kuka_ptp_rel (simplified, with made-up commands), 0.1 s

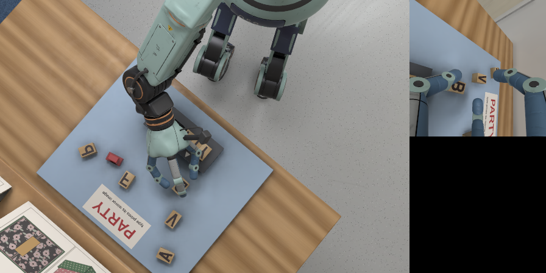R joints 23 17 123 -82 -48 98, 505 -36 97, 67 48 -57, 74 -54 40, 54, tips 0 -35 146, 30 17 146, -30 18 147. Torso joints 199. Base. Camera 533 34 1386, -11 -4 -99, -33 95 0

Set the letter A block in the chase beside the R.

PTP_REL {A1 -2.56, A2 0.08, A3 -0.58, A4 6.23, A5 3.90, A6 -0.96}
